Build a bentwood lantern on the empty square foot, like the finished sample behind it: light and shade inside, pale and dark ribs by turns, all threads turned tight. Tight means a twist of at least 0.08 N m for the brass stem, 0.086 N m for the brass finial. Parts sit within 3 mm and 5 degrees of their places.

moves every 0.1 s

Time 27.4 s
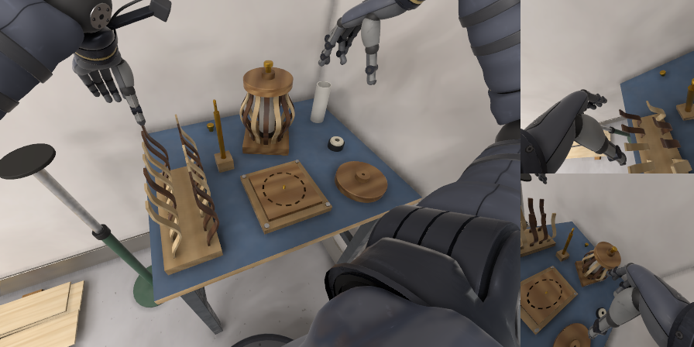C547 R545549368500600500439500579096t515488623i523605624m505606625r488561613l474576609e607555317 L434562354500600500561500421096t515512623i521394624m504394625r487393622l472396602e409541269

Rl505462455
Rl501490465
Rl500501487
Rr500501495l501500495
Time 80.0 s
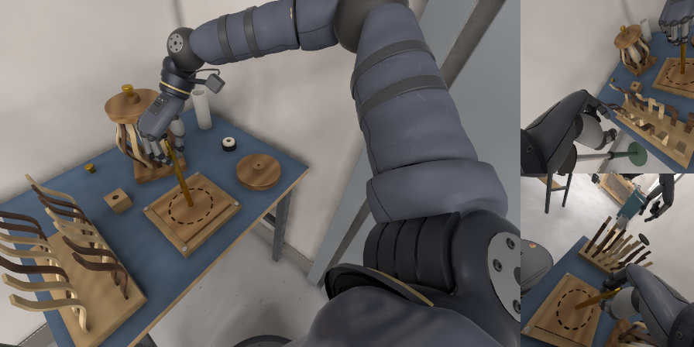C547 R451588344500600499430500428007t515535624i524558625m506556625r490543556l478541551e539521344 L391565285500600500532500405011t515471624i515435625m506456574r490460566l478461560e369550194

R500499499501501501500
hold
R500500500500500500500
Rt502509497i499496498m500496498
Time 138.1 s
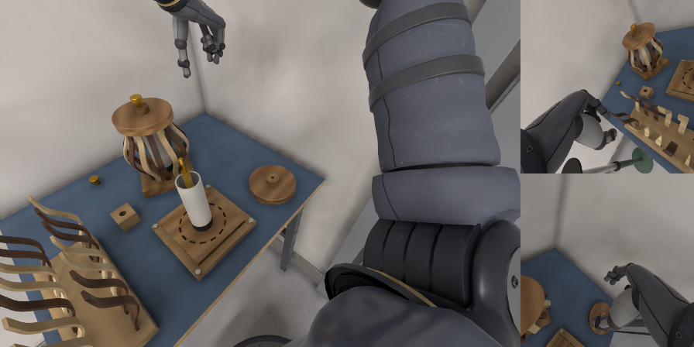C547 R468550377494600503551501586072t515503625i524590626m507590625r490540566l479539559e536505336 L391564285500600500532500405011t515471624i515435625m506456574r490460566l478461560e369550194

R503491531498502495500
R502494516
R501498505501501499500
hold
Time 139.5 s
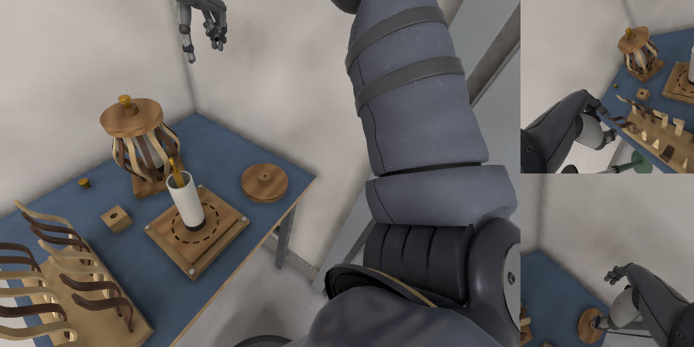C547 R470547388501600500554499584072t515503625i524590626m507590625r490540566l479539559e535506334 L391565285500600500532500405011t515471624i515435625m506456574r490460566l478461560e371550196

R507498499 B480501453
B485500466
R496501500 B493500485
R491501500 L494503499
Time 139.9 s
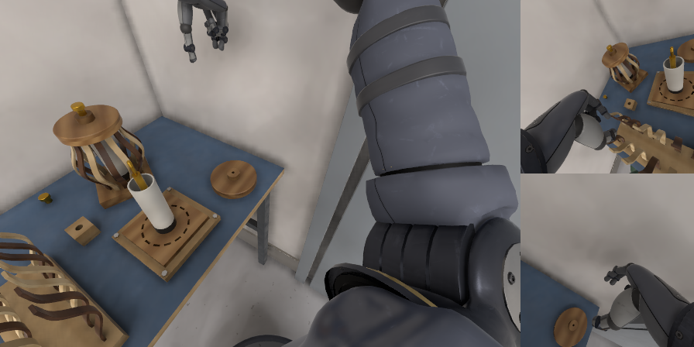C547 R470546389500600500554500584072t515503625i524590626m507590625r490540566l479539559e530506336 L391564285499600500532500405011t515471624i515435625m506456574r490460566l478461560e368550195

R493501500
hold
hold
hold
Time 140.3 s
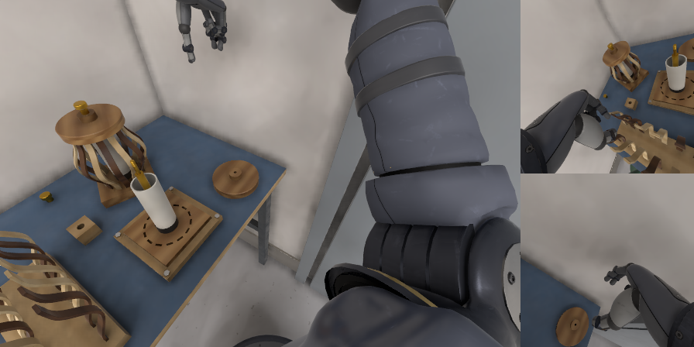C547 R470546388500600500554500584072t515503625i524590626m507590625r490540566l479539559e530506336 L391564285500600500532500405011t515471624i515435625m506456574r490460566l478461560e369550194

hold
hold
hold
R501500500
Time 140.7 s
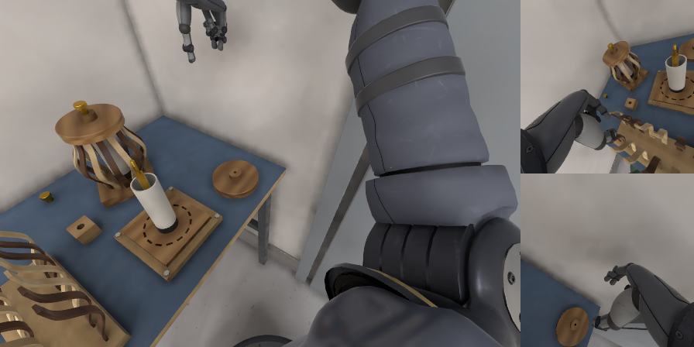C547 R470546388500600500554500584072t515503625i524590626m507590625r490540566l479539559e531506336 L391565285500600500532500405011t515471624i515435625m506456574r490460566l478461560e370550194

L502500500500502500500
L503502500501509500500
L505504500502518500500
L507505499503526500500
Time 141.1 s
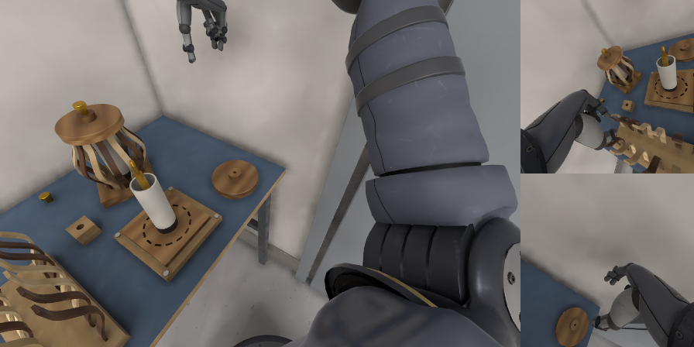C547 R470546388500600500554500584072t515503625i524590626m507590625r490540566l479539559e530506336 L392565285500600502518501402011t515471624i515435625m506456574r490460566l478461560e369552192

L509505499503530500500
L510507500503532500500
L511512501503532500500
L510519501503528499500
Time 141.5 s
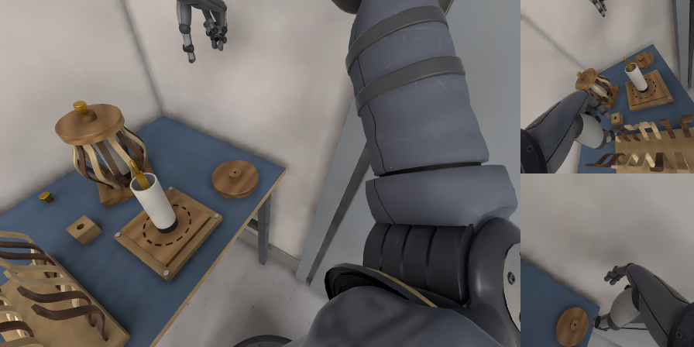C547 R470546388500600500554500584072t515503625i524590626m507590625r490540566l479539559e530506336 L396569285501600506472506404011t515471624i515435625m506456574r490460566l478461560e370556190

L508524500503524499500
L505527499502515499500
L502528500500507499500
L501525500
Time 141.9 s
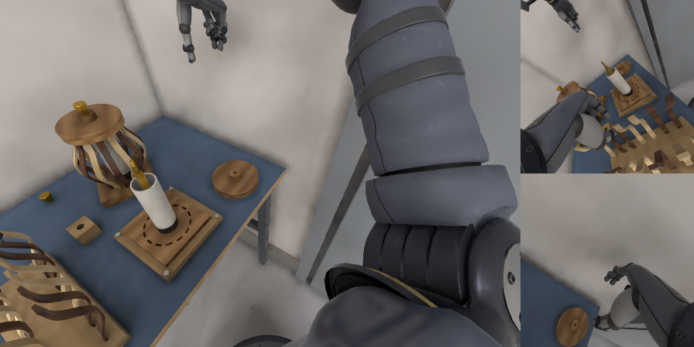C547 R470546388500600500554500584072t515503625i524590626m507590625r490540566l479539559e531506336 L399580285505600507449509414011t515471624i515435625m506456574r490460566l478461560e370562189

L500521500e501502492
L500516499e501501493
L500510499
L501506500
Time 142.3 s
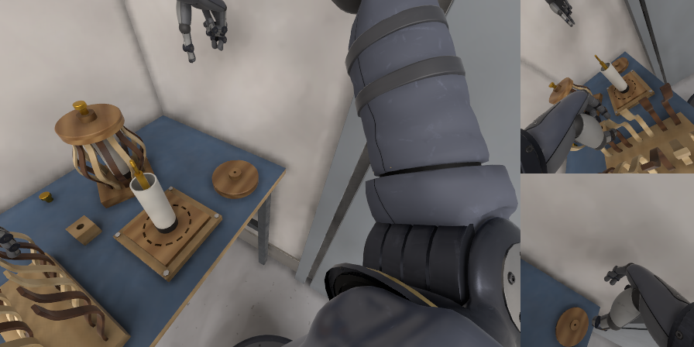C547 R470546388500600500554500584072t515503625i524590626m507590625r490540566l479539559e531506336 L399587285505600507449509414011t515471624i515435625m506456574r490460566l478461560e371563187

hold
R500500500 L500500500
hold
hold
Lt500496500i500505500
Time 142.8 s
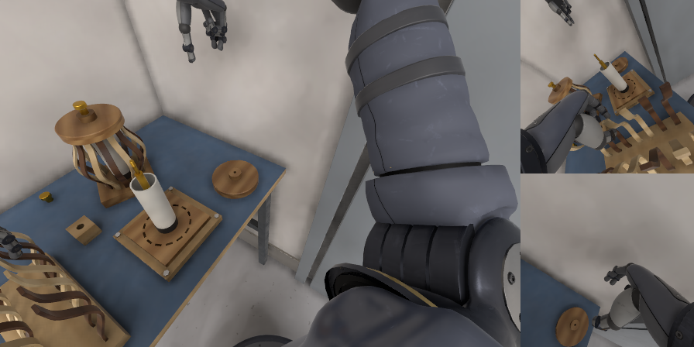C547 R470546388500600500554500584072t515503625i524590626m507590625r490540566l479539559e530506336 L399588285505600507449509414010t515471624i515435625m506456574r490460566l478461560e371564187

hold
Lt500496500i500505500
Lt500497500i501505500
Lt500497500i501505500
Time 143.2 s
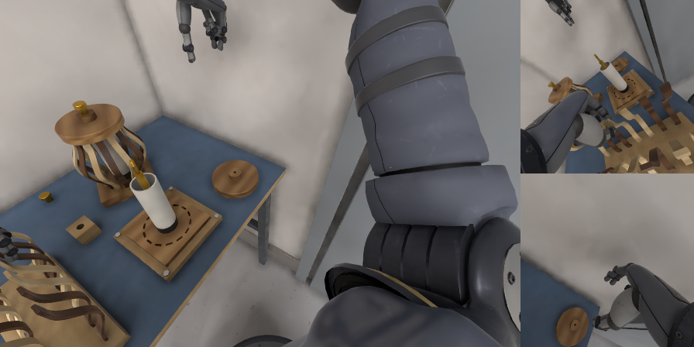C547 R470546388500600500554500584072t515503625i524590626m507590625r490540566l479539559e530506336 L399588285505600507449508414002t515466624i516442626m506456574r490460566l478461560e371564187

Lt500497500i501505500
Lt500497500i500505500
Lt500497501i500505500
Lt500496500
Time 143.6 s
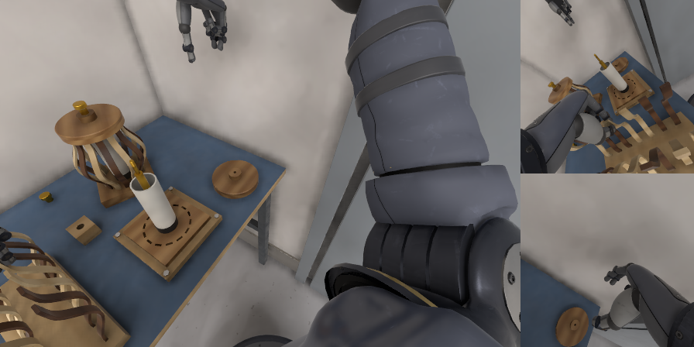C547 R470546388500600500554500584072t515503625i524590626m507590625r490540566l479539559e530506336 L399588285505600507449509414000t515464625i516446626m506456574r490460566l478461560e371564187

Lt500497499i501505498
Lt501490496i502512495m500500497r500500498l501500498
Lt502483493i503518492r500500497
Lt502482493m500500497l501500497
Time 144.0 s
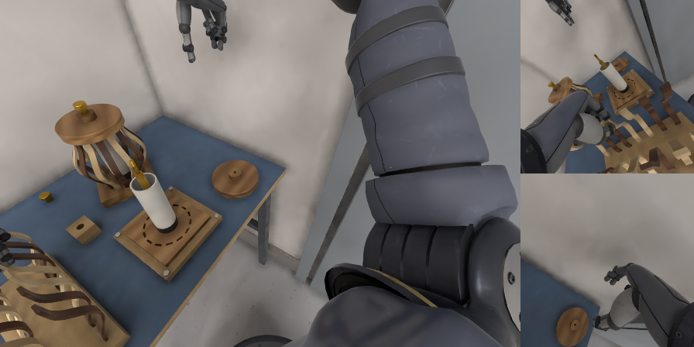C547 R470546388500600500554500584072t515503625i524590626m507590625r490540566l479539559e531506336 L399588285505600507449508414000t516463624i520448626m506456572r490460564l479461558e371564187

Lt502482493i502518492m500500497r500500497l501500497
Lm500500497r500500497
Lm500500497r500500497l500500498
Lm500500497r500500497l500500498
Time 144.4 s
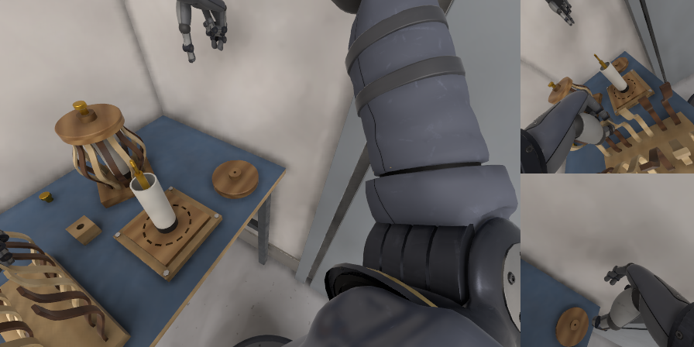C547 R470546388500600500554500584072t515503625i524590626m507590625r490540566l479539559e530506336 L399588285505600507449508414000t514462624i517448625m506456568r491460560l479461555e371564187

L500494500
L500483500t504483493m500500497r500499497l500499498
L501474501500501500500
L501470502500502500500m500500497l500499498
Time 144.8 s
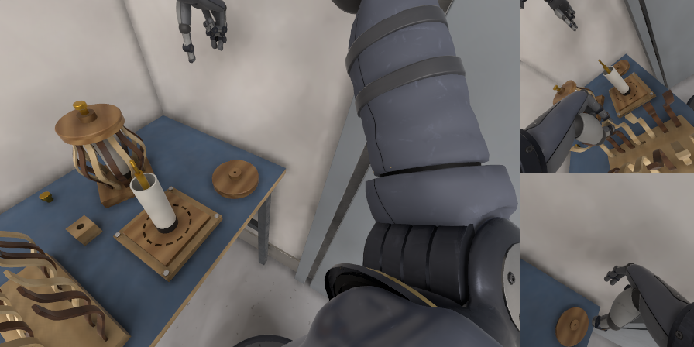C547 R470546388500600500554500584072t515503625i524590626m507590625r490540566l479539559e531506336 L399582285505600507449509414000t514462624i517448625m506456565r491459557l479460553e371562189

L503475505500508501500i503517493m500499498r499499499
L506485511500517500500
L509494515500523500500
L512500514500526500500i502518492r500498499l500499499
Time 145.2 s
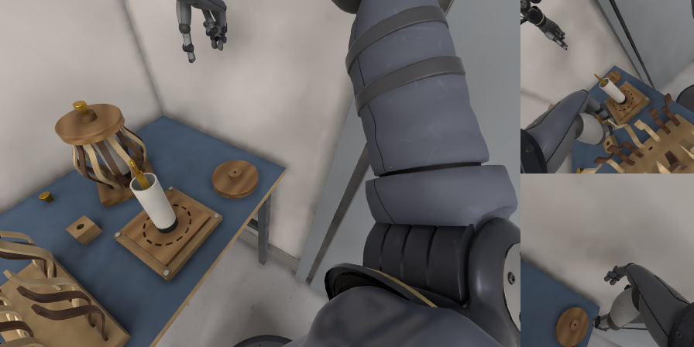C547 R470546388500600500554500584072t515503625i524590626m507590625r490540566l479539559e531506336 L402574290506600506428508431000t514462623i518448626m506455563r490459557l478459552e370561200

L516502511500527500500
L518502509500528500500e504502535
L519502506500528500500e505500533
L520501505500527500500t506482494i503517493e506499532
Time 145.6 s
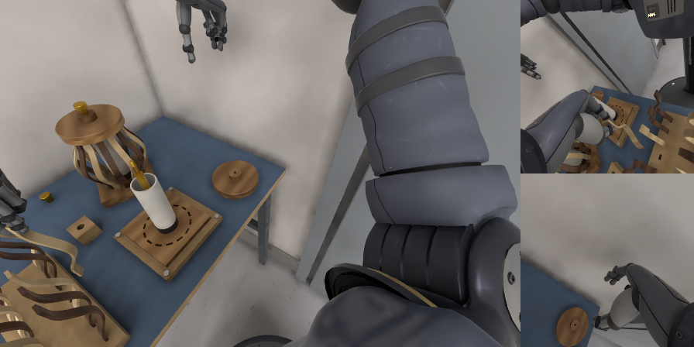C547 R470547388500600500554500584072t515503625i524590626m507590625r490540566l479539559e531506336 L410576293508600503406509467000t514462623i517448625m506455563r490457556l478459551e371563215

L520501504500527500500
L519500503500527500500
L518501502499527500500
L517500502499528500500t505483493i502518491
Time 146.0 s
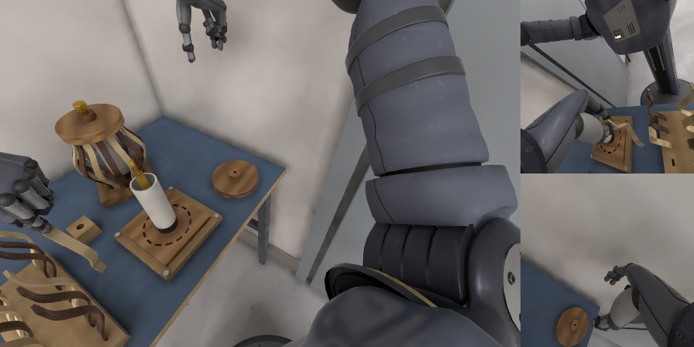C547 R470546388500600500554500584072t515503625i524590626m507590625r490540566l479539559e530506336 L418576294509600499401509508000t515462624i518448626m506455563r490457556l478459551e376563230

L516500502500528500500e510485527
L515500502500527500500e508474522
L513500502500527500500i503517493e509471521
Re499499500 L512501503500527500500e512471521
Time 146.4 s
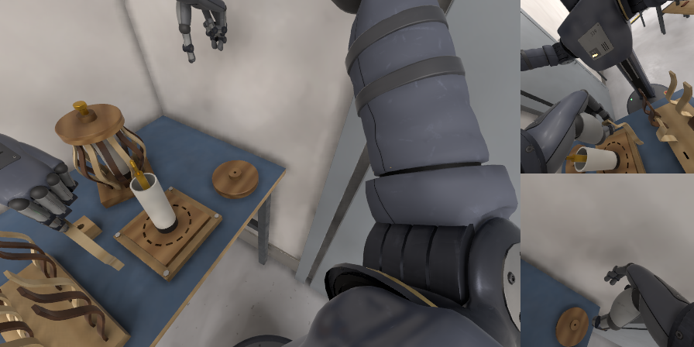C547 R470546388500600500554500584072t515503625i524590626m507590625r490540566l479539559e530507336 L424576295508600496413509548000t515462624i517448626m506455563r490457556l478459551e380554240

L511501503500527500500e513470520
L510501504500527500500e516471521
L509500504500528501500e518473520
L508501504500528501500e521467519
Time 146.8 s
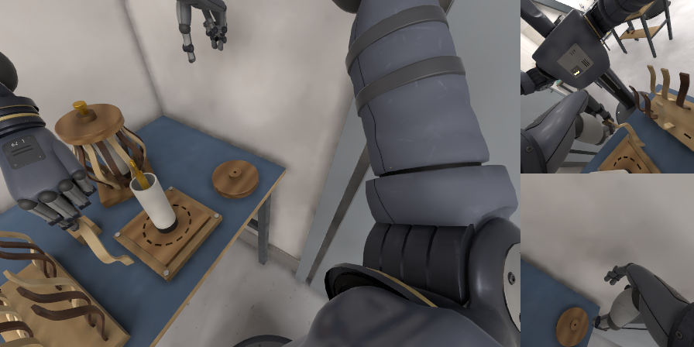C547 R470546388500600500554500584072t515503625i524590626m507590625r490540566l479539559e530506336 L429576297505600493440509580000t515462624i519448626m506455563r490457556l478459551e387542249

L508501504500527500500e524459517
L509500503500527500500t506483493i501518492e528458516
L510500504500528500500e531462515
L510501505500528500500e533467514
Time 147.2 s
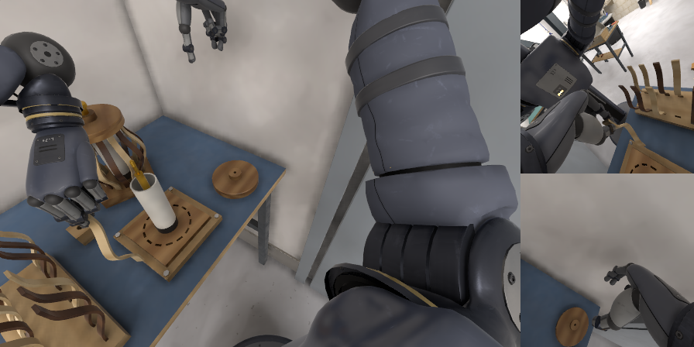C547 R470546388500600500554500584072t515503625i524590626m507590625r490540566l479539559e530506336 L432577298502600491478509597000t516462624i519448626m506455563r490457556l478459551e399525256

L509502509500525500500e533474514
L509503515500521500500e534482515
L508504519500515500500e533490517
L505505521500507500500e528497515
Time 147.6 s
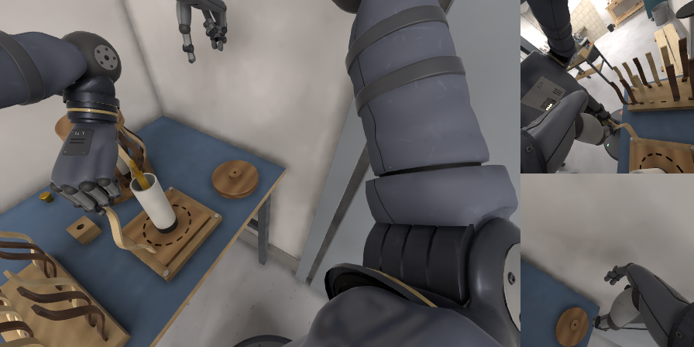C547 R470546388500600500554500584072t515503625i524590626m507590625r490540566l479539559e530506336 L436578305499600491505509599000t516462624i519448626m506455563r490457556l478459551e413516263

L503505518501502500500e522500512
L501504514e517500509
L500502508e510500505
L500500503e504500502
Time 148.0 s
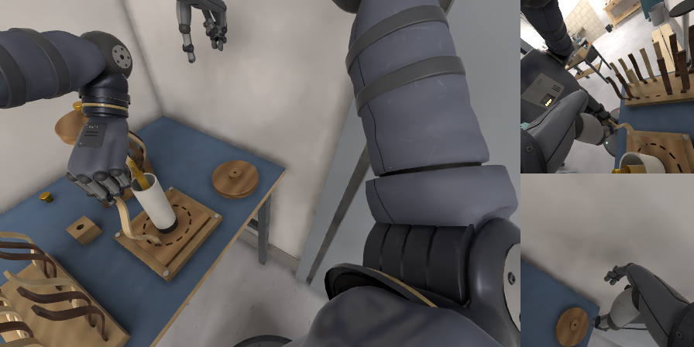C547 R470546388500600500554500584072t515503625i524590626m507590625r490540566l479539559e530506336 L436580310499600491505509599000t516462624i519448626m506455563r490457556l478459551e421516267

Lt506483493
hold
hold
hold
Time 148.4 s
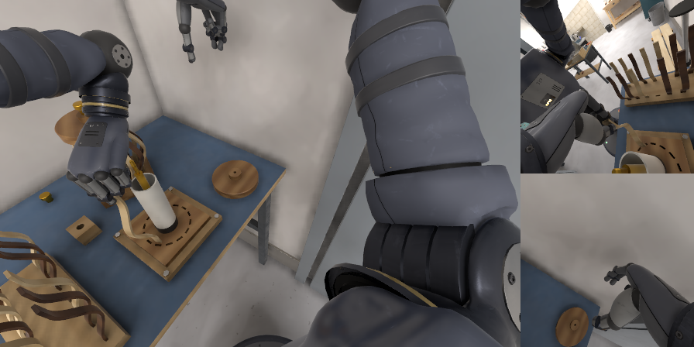C547 R470546388500600500554500584072t515503625i524590626m507590625r490540566l479539559e530506336 L436580311499600492505508599000t516462624i519448626m506455563r490457556l478459551e421516267

hold
hold
L500502499500497500500t507482493
L499504498500493500500
L498505498500493500500e490508499
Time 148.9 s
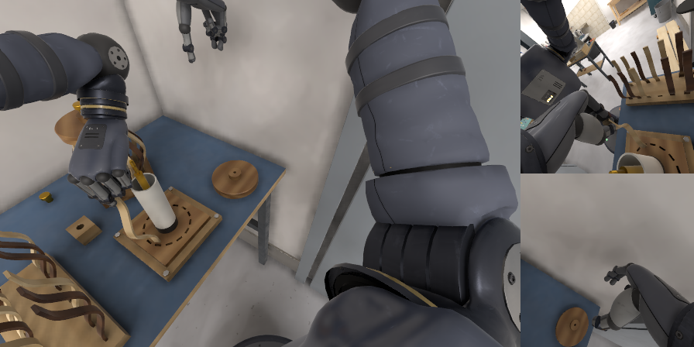C547 R470546388500600500554500584072t515503625i524590626m507590625r490540566l479539559e530506336 L436581310500600492499508600000t517462624i519448626m506455563r490457556l478459551e420517267

L498504499500494500500e489510500
L499504499e492508500
L500503499e495506501
L500505499e495507501
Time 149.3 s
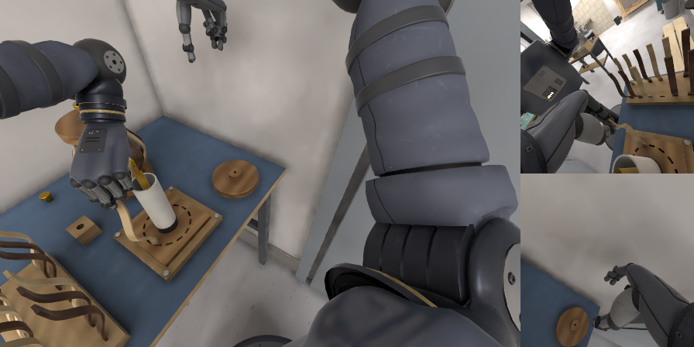C547 R470546388500600500554500584072t515503625i524590626m507590625r490540566l479539559e530506336 L436582310500600492495508600000t517462624i519448626m506455563r490457556l478459551e417520267

L500505500e496506501
L500505500
hold
Lt504483494
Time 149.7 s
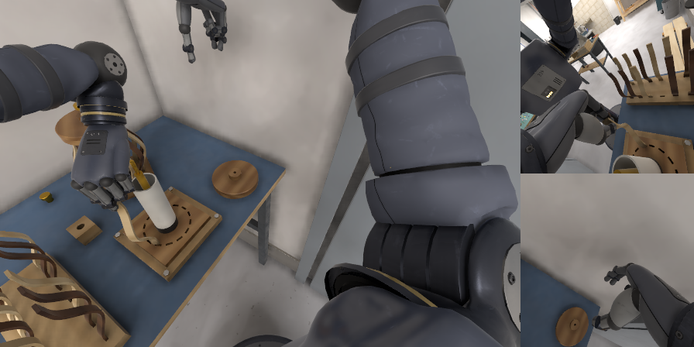C547 R470546388500600500554500584072t515503625i524590626m507590625r490540566l479539559e530506336 L436583310500600492495508600000t519462623i519448626m506455563r490457556l478459551e415522267

hold
hold
L500499500
L500495499e503493498
L500493495e499492496
